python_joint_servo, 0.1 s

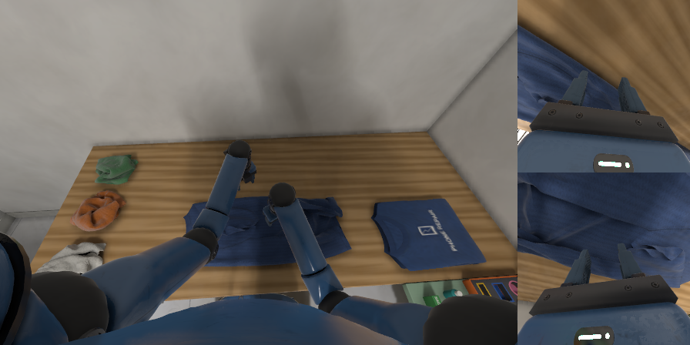R joints -27 3 109 -2 -105 -7, 429 -43 898, 11 2 -99, -56 83 -5, 50. L joints -14 24 79 0 -99 -131, 581 90 898, 7 -1 -100, 56 -82 5, 57. Torso joints 735. Base. Head 3 54. Camera 104 6 1650, 58 3 -81, 5 -100 0
right.servo_j([-0.477, 0.051, 1.896, -0.033, -1.840, -0.125])
right.gripper.move(0.050)
left.servo_j([-0.251, 0.425, 1.379, -0.005, -1.733, -2.289])
left.gripper.move(0.057)
torso.move(0.735)
base.move(0.000, 0.000, 0.000)
head.move(0.051, 0.950)

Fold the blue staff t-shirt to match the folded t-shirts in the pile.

right.servo_j([-0.478, 0.050, 1.899, -0.033, -1.842, -0.124])
left.servo_j([-0.252, 0.425, 1.381, -0.006, -1.734, -2.289])
base.move(0.001, -0.013, -0.103)
head.move(0.050, 0.950)
